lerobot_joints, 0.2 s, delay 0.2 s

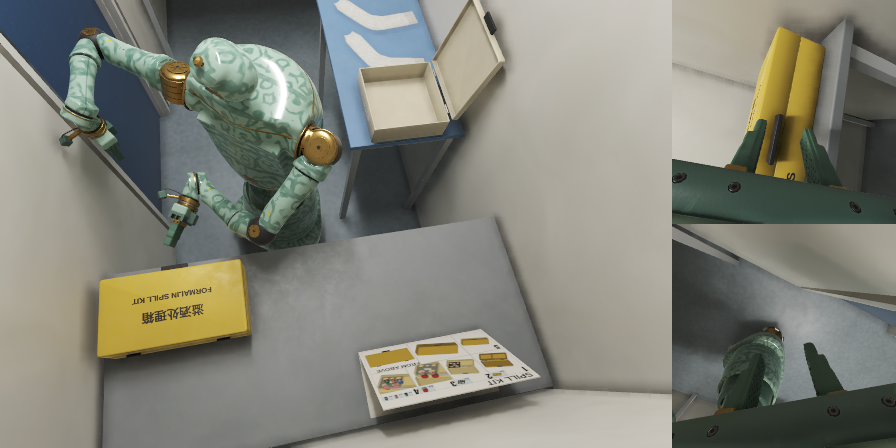R joints 118 97 -99 136 136 -120 96, 321 -395 164, 0 0 -100, -26 -97 0, 46. L joints 69 -9 -103 93 38 -143 73, 488 -94 90, 98 10 -19, -18 -13 -97, 40. Torso joints 261. Base. Camera 654 485 1304, -36 -10 -93, -44 90 7
{"right_j1.pos": 118.5, "right_j2.pos": 96.7, "right_j3.pos": -98.8, "right_j4.pos": 136.0, "right_j5.pos": 135.7, "right_j6.pos": -120.2, "right_j7.pos": 95.9, "right_grip.pos": 41, "left_j1.pos": 68.6, "left_j2.pos": -8.7, "left_j3.pos": -103.0, "left_j4.pos": 92.5, "left_j5.pos": 38.1, "left_j6.pos": -143.4, "left_j7.pos": 72.6, "left_grip.pos": 36, "t1.pos": 261.3, "forward.pos": 0.0, "left.pos": 0.0, "turn_left.pos": 0.0}

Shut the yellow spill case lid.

{"right_j1.pos": 118.5, "right_j2.pos": 96.7, "right_j3.pos": -98.7, "right_j4.pos": 136.0, "right_j5.pos": 135.7, "right_j6.pos": -120.3, "right_j7.pos": 96.0, "right_grip.pos": 41, "left_j1.pos": 67.0, "left_j2.pos": -10.0, "left_j3.pos": -102.1, "left_j4.pos": 92.3, "left_j5.pos": 37.8, "left_j6.pos": -145.5, "left_j7.pos": 72.5, "left_grip.pos": 36, "t1.pos": 261.2, "forward.pos": 0.0, "left.pos": 0.1, "turn_left.pos": 0.0}
